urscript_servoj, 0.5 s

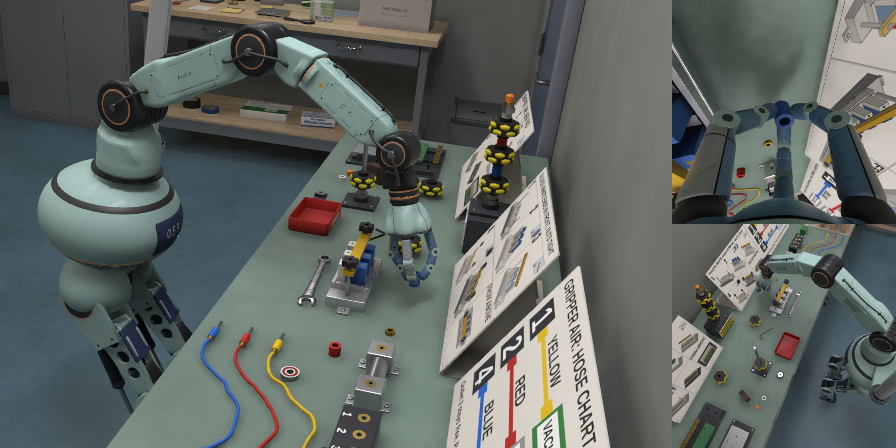R joints 14 49 64 -6 42 22, 671 -194 64, 26 -16 -95, 81 -51 31, 16, tips 0 -17 146, 14 8 146, -13 7 146. Torso joints 280. Base. Camera 741 -1495 755, -16 89 -42, 97 21 8
servoj([0.2422, 0.8614, 1.1251, -0.0967, 0.7333, 0.3883])
rq_move(226)
set_thumb([0.000, -0.017, 0.146])
set_index([0.014, 0.008, 0.146])
set_middle([-0.013, 0.007, 0.146])
set_torso([0.280])
set_base([0.000, 0.000, 0.0000])

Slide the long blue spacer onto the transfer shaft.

servoj([0.2174, 0.7905, 1.2097, -0.0904, 0.7102, 0.3731])
rq_move(252)
set_thumb([0.000, -0.008, 0.142])
set_index([0.003, 0.002, 0.140])
set_middle([-0.004, 0.002, 0.142])
set_base([0.000, 0.000, 0.0001])
